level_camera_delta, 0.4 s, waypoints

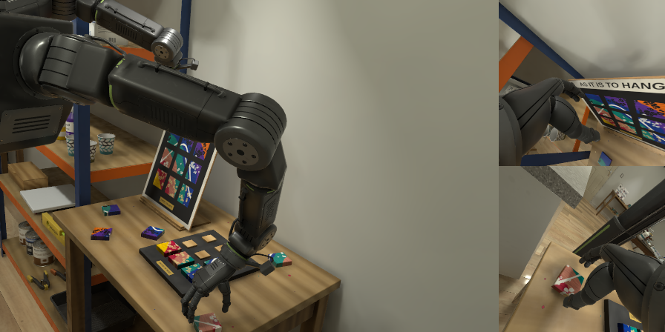R -23 568 715, 0 100 0, -89 0 -45, 66, tips 13 0 104, 20 78 106, 6 79 105, -8 34 55, -18 33 50. L -205 235 1244, 0 100 0, 2 0 -100, 65, tips 12 0 105, 20 -78 105, 5 -78 105, -8 -34 55, -18 -33 50. Base. Camera 607, 4 31 95, 99 -11 0

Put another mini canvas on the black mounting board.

R501512499500500500501t500500500i500500500m500500500r500500500l501500499 L500500500500500500499t500500500i500500500m500500500r500500499l500500500 B500500500
